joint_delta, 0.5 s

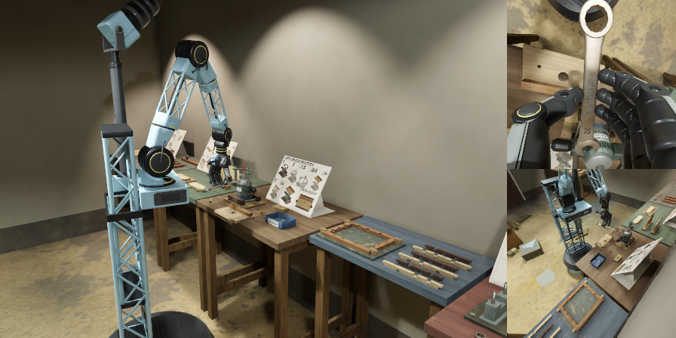R joints -7 19 24 137 -6 26 -81, 428 224 1020, -4 8 -100, -44 89 9, 17, tips 0 -23 175, 30 17 178, 0 17 178, -30 16 178. Torso joints 590. Base. Camera -163 -1633 1564, 38 89 -23, 92 -39 -1

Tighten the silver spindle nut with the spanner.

R466547501407487549527485t500521491i500489496m500488496r500487494 B500500500
